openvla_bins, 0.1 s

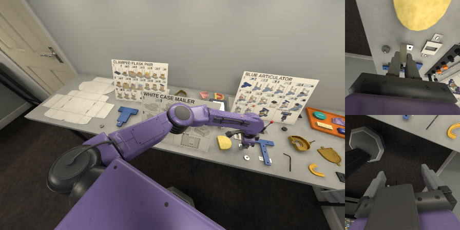R 520 232 352, 0 62 79, 96 -21 17, 94. L 407 167 648, 31 64 70, 23 -77 60, 17. Base. Head 29 52. Camera 674, 0 -62 -79

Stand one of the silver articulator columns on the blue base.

128 128 128 128 128 128 255 128 122 121 128 126 126 0 128 128 128 128 128
